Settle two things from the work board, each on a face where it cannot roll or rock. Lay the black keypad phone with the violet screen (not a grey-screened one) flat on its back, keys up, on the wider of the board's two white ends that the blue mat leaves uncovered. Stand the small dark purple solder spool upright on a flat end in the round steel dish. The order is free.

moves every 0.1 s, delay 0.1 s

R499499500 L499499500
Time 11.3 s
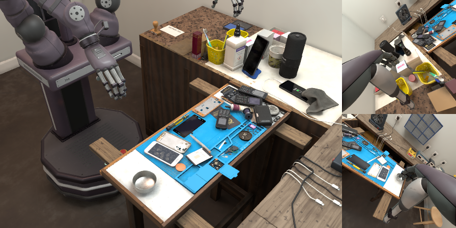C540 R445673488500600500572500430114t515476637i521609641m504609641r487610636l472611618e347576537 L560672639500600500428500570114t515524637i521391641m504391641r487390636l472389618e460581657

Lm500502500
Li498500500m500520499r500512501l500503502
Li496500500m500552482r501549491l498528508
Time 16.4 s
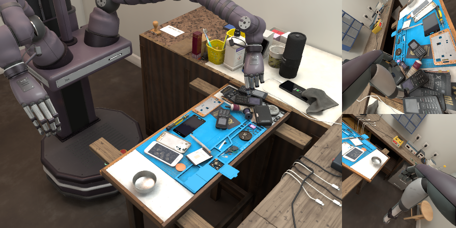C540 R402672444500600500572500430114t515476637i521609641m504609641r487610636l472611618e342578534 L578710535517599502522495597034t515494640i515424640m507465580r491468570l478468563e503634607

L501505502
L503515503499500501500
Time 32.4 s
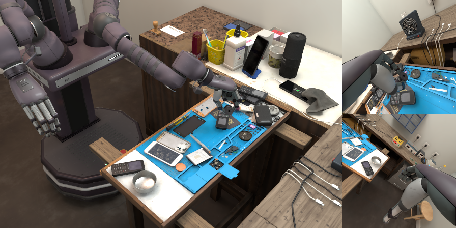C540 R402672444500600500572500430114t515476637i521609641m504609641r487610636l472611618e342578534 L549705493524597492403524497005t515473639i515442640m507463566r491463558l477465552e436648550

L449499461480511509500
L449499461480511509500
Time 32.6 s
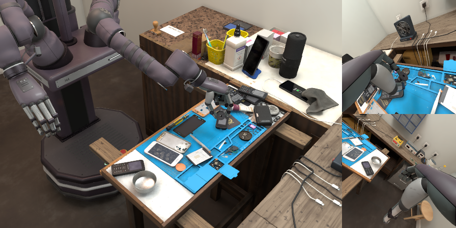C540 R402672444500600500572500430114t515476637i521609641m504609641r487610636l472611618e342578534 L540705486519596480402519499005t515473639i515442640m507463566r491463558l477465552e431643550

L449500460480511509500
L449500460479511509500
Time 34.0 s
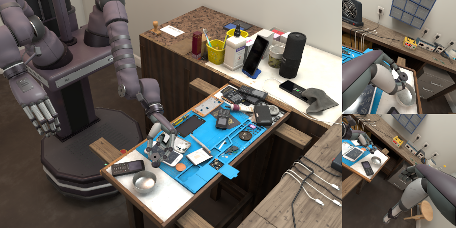C540 R402672444500600500572500430114t515476637i521609641m504609641r487610636l472611618e342578534 L482710436469552420407499536005t515473639i515442640m507463566r491463558l477465552e446629557

L481529483488506506500
L488526490492504504500
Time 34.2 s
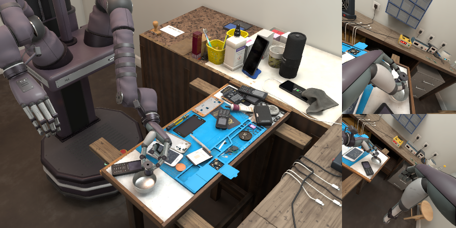C540 R402672444500600500572500430114t515476637i521609641m504609641r487610636l472611618e342578534 L478715432464545418408498539005t515473639i515442640m507463566r491463558l477465552e452635556

L494517496
hold
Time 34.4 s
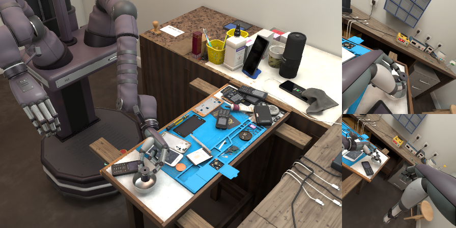C540 R402672444500600500572500430114t515476637i521609641m504609641r487610636l472611618e342578534 L477717431462542417409498541005t515473639i515442640m507463566r491463558l477465552e453638556

L499504501
hold
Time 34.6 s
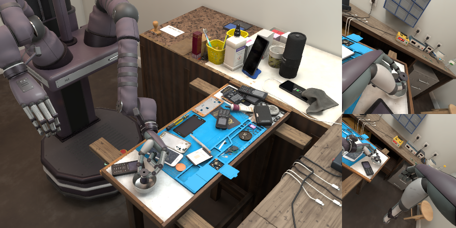C540 R402672444500600500572500430114t515476637i521609641m504609641r487610636l472611618e342578534 L476719430462541417409498541005t515473639i515442640m507463566r491463558l477465552e454640556

hold
hold
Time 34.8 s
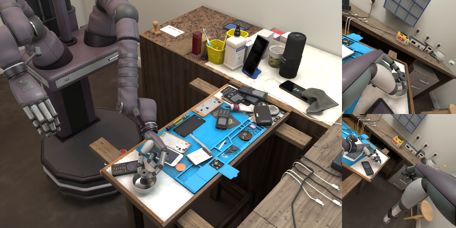C540 R402672444500600500572500430114t515476637i521609641m504609641r487610636l472611618e342578534 L476719430462541417409498541005t515473639i515442640m507463566r491463558l477465552e455641556

hold
L500501501
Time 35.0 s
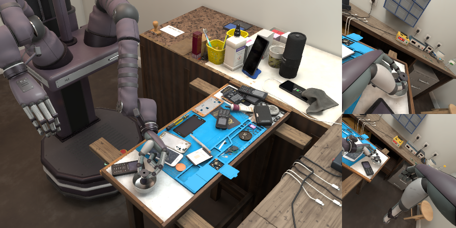C540 R402672444500600500572500430114t515476637i521609641m504609641r487610636l472611618e342578534 L476719430462541417409498541005t515473639i515442640m507463566r491463558l477465552e455641556

L500503501
L500505502
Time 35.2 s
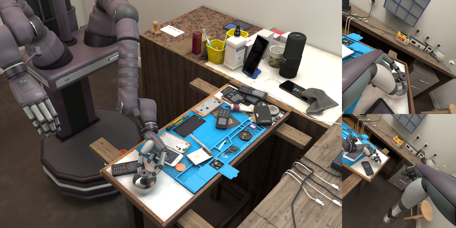C540 R402672444500600500572500430114t515476637i521609641m504609641r487610636l472611618e342578534 L476720430462541417409498541005t515473639i515442640m507463566r491463558l477465552e455641556

L500506502
L500506502500500499500
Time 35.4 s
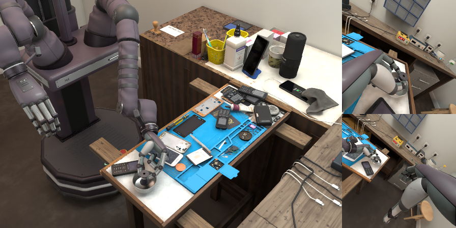C540 R402672444500600500572500430114t515476637i521609641m504609641r487610636l472611618e342578534 L476721431462541417409498541005t515473639i515442640m507463566r491463558l477465552e455642556

L499506502
L499506501
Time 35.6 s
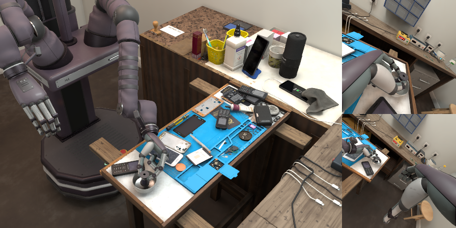C540 R402672444500600500572500430114t515476637i521609641m504609641r487610636l472611618e342578534 L476722431462541417409498541005t515473639i515442640m507463566r491463558l477465552e455643556

L499506501
L500505501
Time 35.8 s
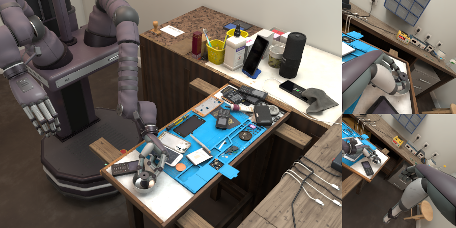C540 R402672444500600500572500430114t515476637i521609641m504609641r487610636l472611618e342578534 L476723431462542417409499541005t515473639i515442640m507463566r491463558l477465552e455644555

L500504501
L500503501
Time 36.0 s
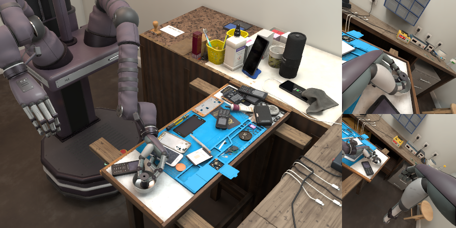C540 R402672444500600500572500430114t515476637i521609641m504609641r487610636l472611618e342578534 L476724431462542417409499541005t515473639i515442640m507463566r491463558l477465552e455644555

L500503501
L500503502t499490498i501511496
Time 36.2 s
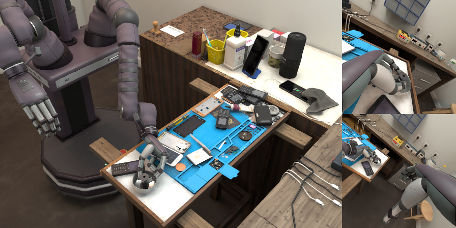C540 R402672444500600500572500430114t515476637i521609641m504609641r487610636l472611618e342578534 L476725430462542417409499541005t515473639i515442640m507463566r491463558l477465552e455645555

L500504502
L500505502
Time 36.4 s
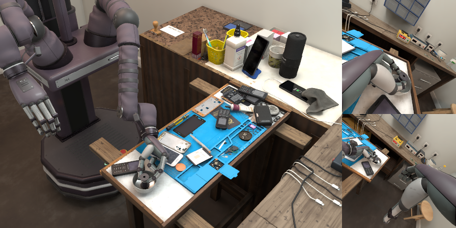C540 R402672444500600500572500430114t515476637i521609641m504609641r487610636l472611618e342578534 L476725430462541417409499541005t515473639i515443640m507463566r491463558l477465552e455645555

L500499501
L500498502
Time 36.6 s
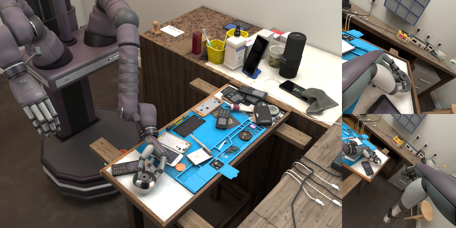C540 R402672444500600500572500430114t515476637i521609641m504609641r487610636l472611618e342578534 L476725430462541417409499541005t515473639i515443640m507463566r491463558l477465552e455646555

hold
hold
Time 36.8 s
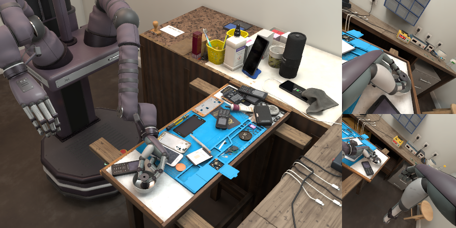C540 R402672444500600500572500430114t515476637i521609641m504609641r487610636l472611618e342578534 L476725430462541417409499541005t514473639i515443640m507463566r491463558l477465552e455645555

hold
hold
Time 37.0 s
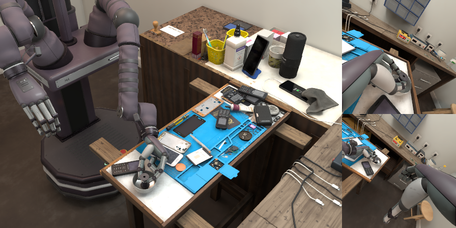C540 R402672444500600500572500430114t515476637i521609641m504609641r487610636l472611618e342578534 L476725431462541417409499541005t514473639i515443640m507463566r491463558l477465552e455645555

Lt500493498i501506498
Lt500499500i500501500
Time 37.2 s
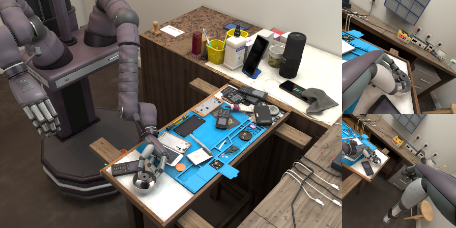C540 R402672444500600500572500430114t515476637i521609641m504609641r487610636l472611618e342578534 L476725431462542417409499541005t514473639i515443640m507463566r491463558l477465552e455645555

Lt500502500i500498500
Lt500504500i500496500
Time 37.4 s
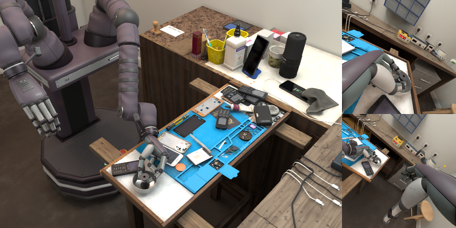C540 R402672444500600500572500430114t515476637i521609641m504609641r487610636l472611618e342578534 L476725431462542417409499541007t514474640i515442641m507463566r491463558l477465552e455645555

Lt500507500i500494500m500501502r500501502l500501502
Lm500501507r500502506l501502505
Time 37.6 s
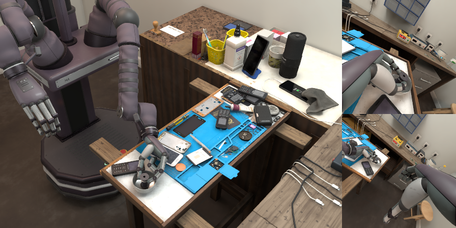C540 R402672444500600500572500430114t515476637i521609641m504609641r487610636l472611618e342578534 L476725431462542417409499541010t514477640i515439640m507463566r491463558l477465552e455645555

Lm500501507r500502506l501502505
Lm500500508r500501507l500501506
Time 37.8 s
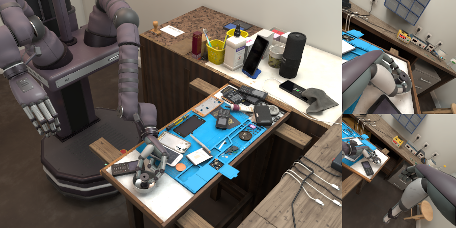C540 R402672444500600500572500430114t515476637i521609641m504609641r487610636l472611618e342578534 L476725431462542417409499541016t514481640i515436641m507464571r491465562l477467556e455645555

L501497503m500501507r500502506l500501505
L503495509r500502505l500501504
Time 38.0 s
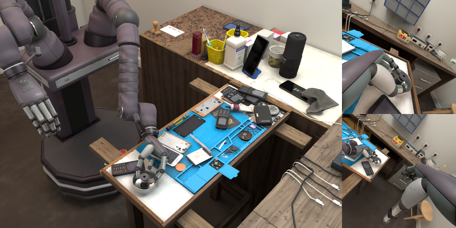C540 R402672444500600500572500430114t515476637i521609641m504609641r487610636l472611618e342578534 L476725431462542417409499541016t514481640i515435641m507464575r491466566l477467559e455645555

L506491515m500501503
L508486519
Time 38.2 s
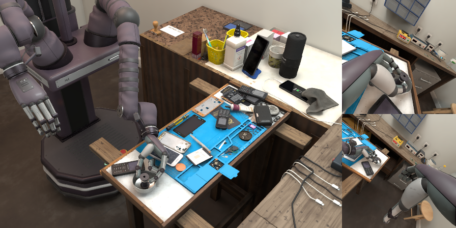C540 R402672444500600500572500430114t515476637i521609641m504609641r487610636l472611618e342578534 L477724432462542417409499541016t514482640i515435641m507465579r491467569l478468562e455644555

L510480523l500500501
L512471526
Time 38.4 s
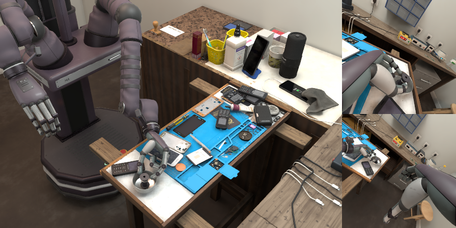C540 R402672444500600500572500430114t515476637i521609641m504609641r487610636l472611618e342578534 L478722435462542417409499541016t514482640i515435641m507465579r491468570l478468562e457641557

L513462529t501507500i501493500
L514455530
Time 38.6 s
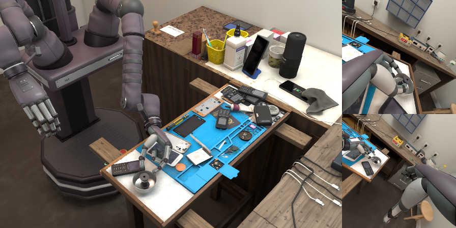C540 R402672444500600500572500430114t515476637i521609641m504609641r487610636l472611618e342578534 L480718439462542417409499541016t514482640i515435641m507465579r491468570l478468563e460636559

L513456529
L511461525i500498500
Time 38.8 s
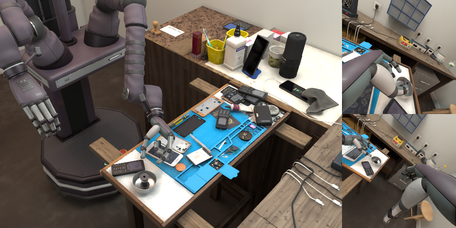C540 R402672444500600500572500430114t515476637i521609641m504609641r487610636l472611618e342578534 L482711443462542417409499541025t515488640i515429641m507465579r491468570l478468563e462629563

L508471519
L504482512
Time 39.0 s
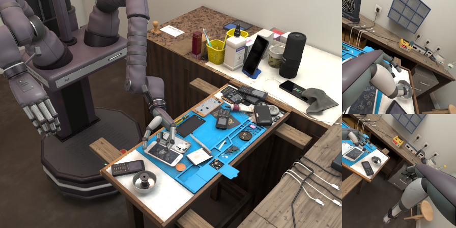C540 R402672444500600500572500430114t515476637i521609641m504609641r487610636l472611618e342578534 L484704448462542417409499541026t515488640i515428641m507465579r491468570l478468563e465620568

L502491506
hold
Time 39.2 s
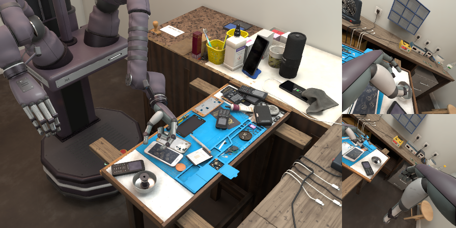C540 R402672444500600500572500430114t515476637i521609641m504609641r487610636l472611618e342578534 L484703449462542417409499541027t515489640i515428641m507465579r491468570l478468563e465619569

hold
hold
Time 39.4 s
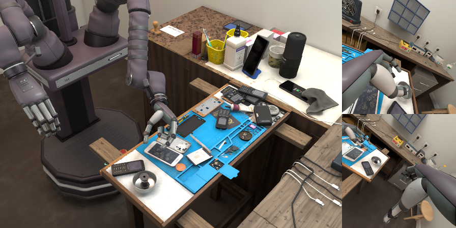C540 R402672444500600500572500430114t515476637i521609641m504609641r487610636l472611618e342578534 L484702449462542417409499541027t515489640i515428641m507465579r491468570l478468563e465618570

hold
hold
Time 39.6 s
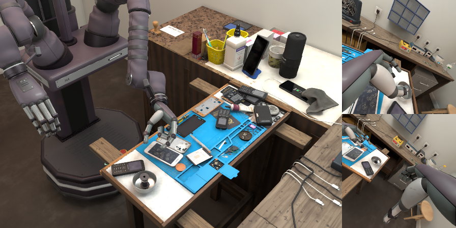C540 R402672444500600500572500430114t515476637i521609641m504609641r487610636l472611618e342578534 L484702449462542417409499541027t515489640i515428641m507465579r491468570l478468563e465618570

hold
hold
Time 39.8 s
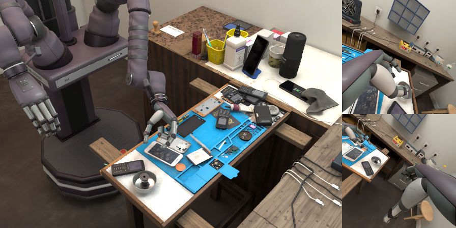C540 R402672444500600500572500430114t515476637i521609641m504609641r487610636l472611618e342578534 L484702449462542417409499541027t515489640i515428641m507465579r491468570l478468563e465618570

hold
hold
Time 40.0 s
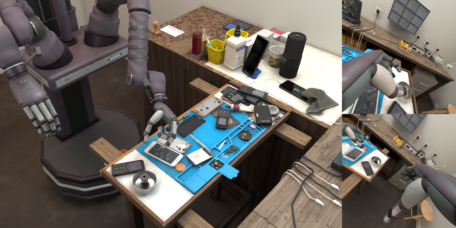C540 R402672444500600500572500430114t515476637i521609641m504609641r487610636l472611618e342578534 L484702449462542417409499541027t515489640i515428641m507465579r491468570l478468563e465618570

hold
hold
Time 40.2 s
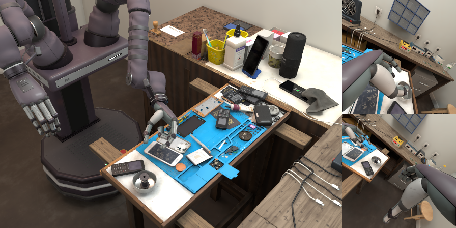C540 R402672444500600500572500430114t515476637i521609641m504609641r487610636l472611618e342578534 L485702449462542417409499541027t515489640i515428641m507465579r491468570l478468563e465618570

hold
hold
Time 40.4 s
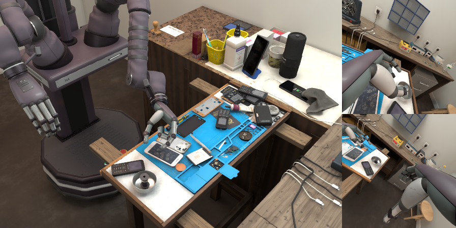C540 R402672444500600500572500430114t515476637i521609641m504609641r487610636l472611618e342578534 L484702449462542417409499541027t515489640i515428641m507465579r491468570l478468563e465618570

hold
hold
